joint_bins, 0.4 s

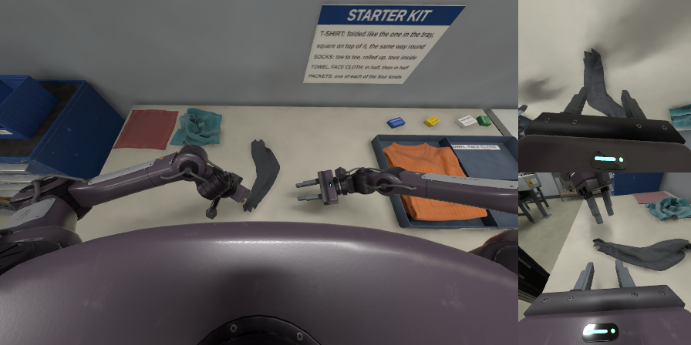R joints 72 72 -124 107 -9 38 -146, 339 -151 116, -1 90 -44, 100 1 0, 40. L joints 42 46 -72 125 -68 -47 115, 348 67 114, 28 -24 -93, 55 84 -5, 63. Torso joints 843. Base. Head 0 63. Camera 117 0 714, 45 0 -89, 0 -100 0

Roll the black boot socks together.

128 128 128 129 128 127 128 93 168 66 96 67 81 160 189 180 128 128 128 128 128 128
